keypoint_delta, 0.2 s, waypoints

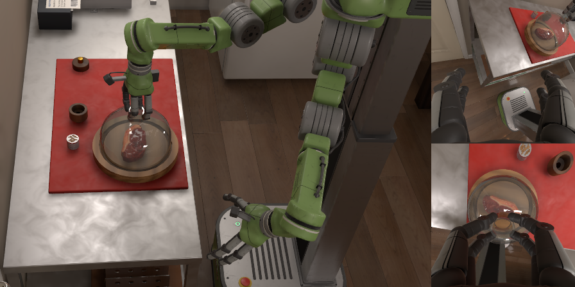R -92 1240 1280, -5 100 -2, -34 0 94, 16, tips 20 -16 144, 18 16 145, -18 19 145, -18 -21 145. L 149 1244 909, -55 73 40, 22 -33 92, 126, tips 18 74 147, 18 -74 147, -18 -74 147, -18 74 147. Base. Camera 1414, 7 72 69, 99 -10 0

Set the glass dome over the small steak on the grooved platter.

R501500501494500513505500485t498513494i502480491m503474487r503527486 L500500500500500500500500500 B500500500
